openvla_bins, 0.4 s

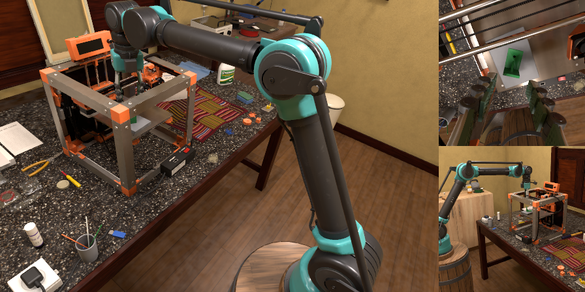R -287 -149 898, -13 76 63, 88 -21 43, 46. Camera 778, 12 -77 -63

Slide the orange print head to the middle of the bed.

139 65 111 146 89 116 119
